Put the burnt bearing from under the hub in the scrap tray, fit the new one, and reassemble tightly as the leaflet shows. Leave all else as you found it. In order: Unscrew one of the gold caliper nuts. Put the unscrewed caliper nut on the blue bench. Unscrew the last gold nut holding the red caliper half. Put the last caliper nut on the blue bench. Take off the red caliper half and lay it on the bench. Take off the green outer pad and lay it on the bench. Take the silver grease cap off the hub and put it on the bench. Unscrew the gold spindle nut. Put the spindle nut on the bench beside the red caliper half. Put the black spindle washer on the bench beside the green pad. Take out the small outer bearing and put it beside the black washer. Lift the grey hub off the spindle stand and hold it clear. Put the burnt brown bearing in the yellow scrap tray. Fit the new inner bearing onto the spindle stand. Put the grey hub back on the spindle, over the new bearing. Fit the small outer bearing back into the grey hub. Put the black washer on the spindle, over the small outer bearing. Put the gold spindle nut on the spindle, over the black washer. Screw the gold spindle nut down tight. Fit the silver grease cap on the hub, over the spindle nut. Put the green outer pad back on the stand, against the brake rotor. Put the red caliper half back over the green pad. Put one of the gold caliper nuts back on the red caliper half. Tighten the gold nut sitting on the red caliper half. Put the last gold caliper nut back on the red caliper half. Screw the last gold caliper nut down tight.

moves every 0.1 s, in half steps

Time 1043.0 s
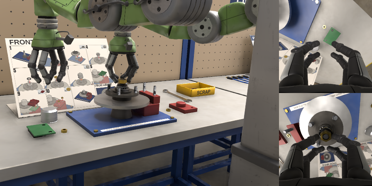C514 R483551525500600500407500464031t518477647i518525647m482512642r482489642e548501486 L430545484501600500455501411031t518523647i518477647m482476647r482524647e484493430

R502498498m500509504r500491504
R493498495i500499500m500508503r500492503
R484496490
R485496480
R493496469t500502499
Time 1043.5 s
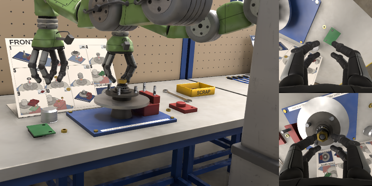C514 R480550523500600500407500464035t518472648i518523647m482522646r482478646e547500485 L430545484501600500455501411031t518523647i518477647m482476647r482524647e484493430

R502498461t500506498
R508498462t500509497
R517498467t500509497
R524500470i500494498m500495499r500507498
R529500477t500499501i500499500m500501500r500506499
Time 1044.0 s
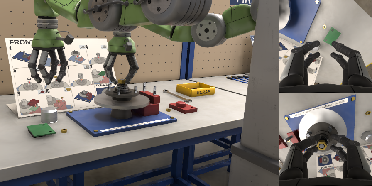C514 R483550516500600500407500464026t518480645i518522646m482521646r482471647e551503481 L430545484501600500455501411031t518523647i518477647m482476647r482524647e484493430

R528498487i500501501r500507499
R527498502i500503501m500503501r500506499
R523500515500500500500r500503500
R516500526r500500501
R512500535r500499500
